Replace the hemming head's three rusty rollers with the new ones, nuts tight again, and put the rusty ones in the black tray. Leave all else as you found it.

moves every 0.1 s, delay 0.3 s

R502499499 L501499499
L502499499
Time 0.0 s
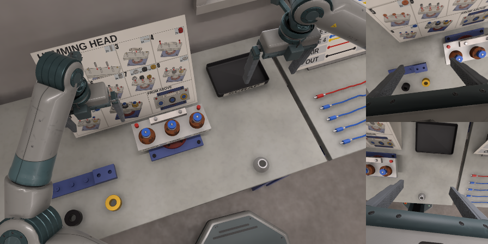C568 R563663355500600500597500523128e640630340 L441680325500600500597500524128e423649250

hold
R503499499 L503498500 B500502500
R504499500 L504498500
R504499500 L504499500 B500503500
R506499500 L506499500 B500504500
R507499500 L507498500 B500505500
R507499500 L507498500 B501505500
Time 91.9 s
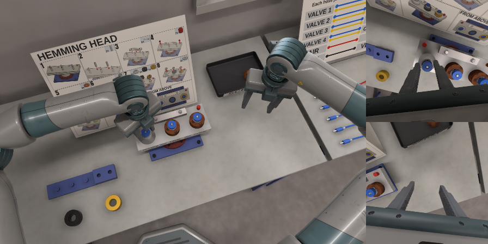C568 R561694344500600500598500479070e625639289 L472703325500600500565500576038e394634289

L499499498500558500500
L499499498500564500500
L499499498500566500494
L499499498500566500500e500512503
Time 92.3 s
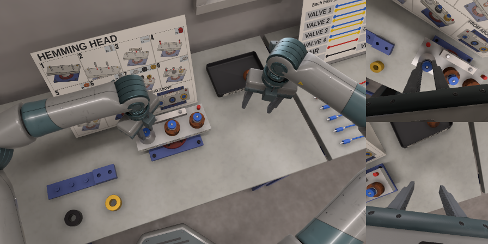C568 R561695344500600500598500479070e625639289 L472703326500600500562500578027e394634289

L499499498500566500500
L499499498500566500500
L498499498500566500500
L498499498500566500500e501510502
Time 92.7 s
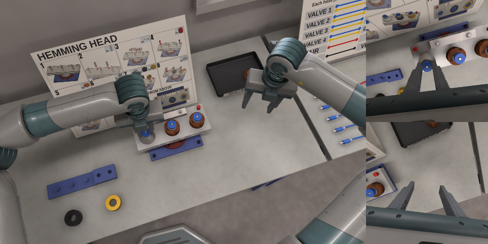C568 R561695344500600500598500479070e625639289 L472703326500600500600500510027e394638290

L498499498500566500500
L498499498500565500500
L498499498500565500500
L498499498501565500500e501508502
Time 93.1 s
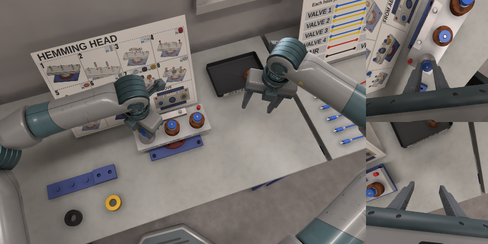C568 R561695344500600500598500479070e625639289 L472703326500600500575500434027e394642291

L498499498501566500500
L498499499501566500500
L498499499501566501500
L498499499501566501500e501507501
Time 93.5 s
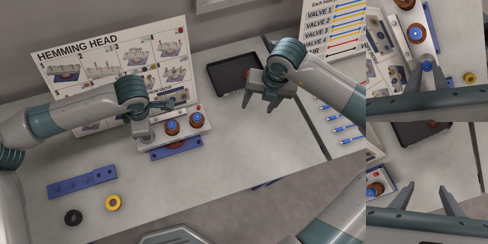C568 R561694344500600500598500479070e625639289 L472703325501600500505500400027e394645292

L498499499501566500500
L498499499500565500500
L498499499500565500500e501506501
L498499499501565500500
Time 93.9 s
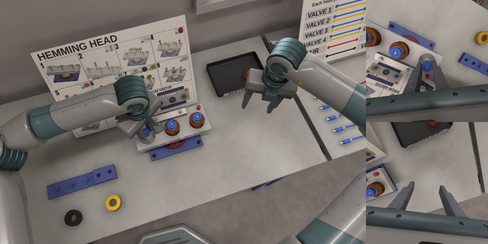C568 R561695344500600500598500479070e625639289 L472703325500600500430500428027e394648292

L498499500501566500500
L498499500501566500500
L499499499500566500500e502504501
L499499499500562500500
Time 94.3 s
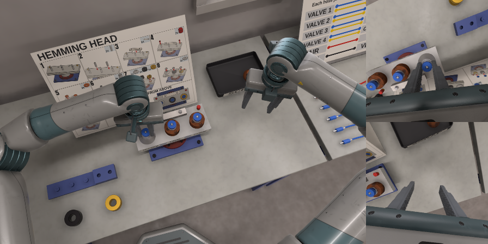C568 R561694344500600500598500479070e625639289 L472703325500600500400500501027e394649292

L499499499500543500500
hold
L499499499500506500500
hold
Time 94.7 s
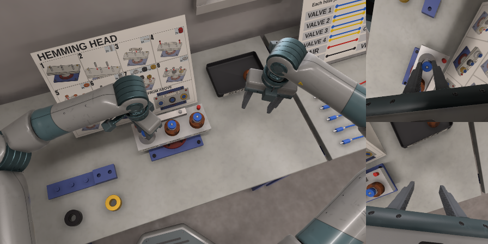C568 R561695344500600500598500479070e625639289 L472703325500600500431500573027e395651293

hold
L499499499500492500514
L499499499500482500511
L499499499500465500500
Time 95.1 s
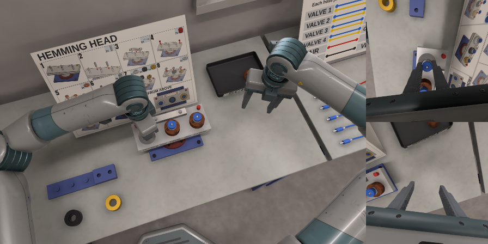C568 R561694344500600500598500479070e625639289 L472703325500600500446500584027e395652293

L500499499500451500500
L500499498500442500500e501495500
L500499498500439500500
L499498498500438500500
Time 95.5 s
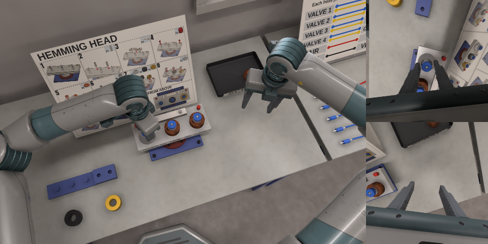C568 R561694344500600500598500479070e625639289 L472703326500600500430500572038e395652293

L499499499500437500500
L499499499500437500500e500493499
L499499499500437500500
L499498499500438500500
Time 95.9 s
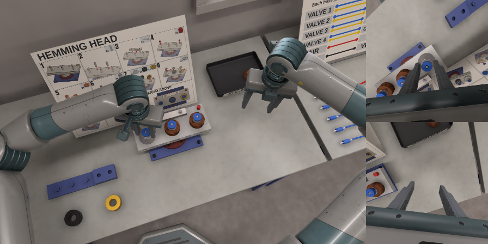C568 R561694344500600500598500479070e625639289 L472703325500600500400500507038e394650292

L499498499500438500500
L499499499500438500500
L499499499500437500500e500493499
L499499498500437500500
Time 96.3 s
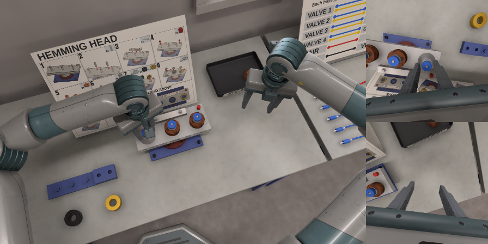C568 R561695344500600500598500479070e625639289 L472703325500600500424500435038e394647292

L499499498500437500500
L500499498500438500500
L500499499500438500500e501492499
L499498499500438500500
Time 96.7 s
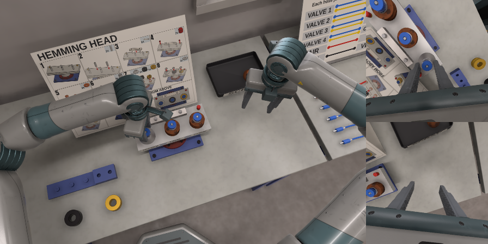C568 R561694344500600500598500479070e625639289 L472703325500600500501500400038e394644292

L499499499500437500500
L499499499500437499500
L499499499500437499500e500491498
L499499499500438500500
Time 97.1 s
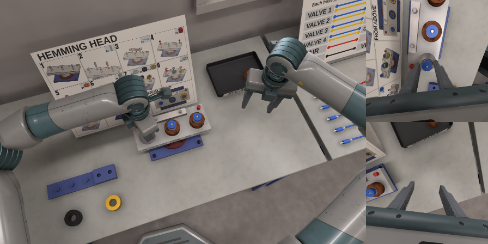C568 R561694344500600500598500479070e625639289 L472703325500600500564500423038e394642291

L499499498500438500500
L500498498500438500500
L499498499500437499500e501490498
L499499499500437499500
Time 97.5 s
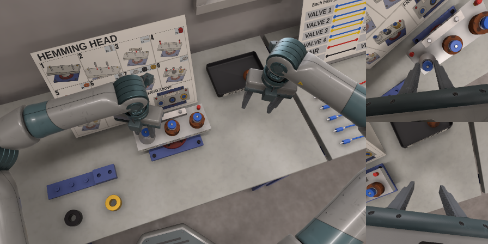C568 R561695344500600500598500479070e625639289 L472703326500600500599500490038e394639290

L499499498500440499500
L500499498500454500500
L500499499500473500482
L499499499500506500500
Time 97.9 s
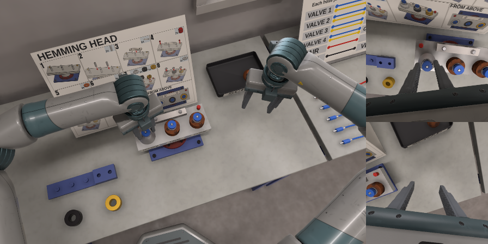C568 R561694344500600500598500479070e625639289 L472703326500600500578500562038e394635290

L499499499500536500500e501506502
L499499499500555500500
L499499498500561500500
L499499498500562500490
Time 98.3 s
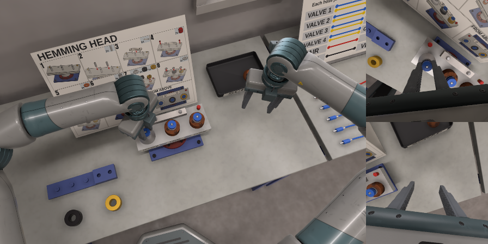C568 R561694344500600500598500479070e625639289 L472703325500600500550500587027e395633289

L499499498500562500500e501511503
L499499498500562500500
L499499498500562500500
L498499498500562500500
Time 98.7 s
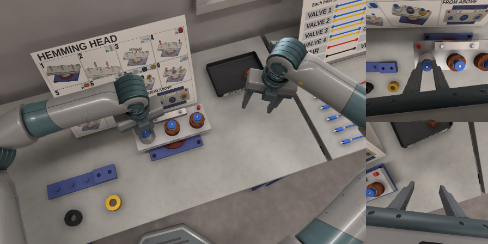C568 R561695344500600500598500479070e625639289 L472703326500600500594500534027e394637290

L498499498500562500500e501509502
L498499498501562500500
L498499498501562500500
L498499498500562500500
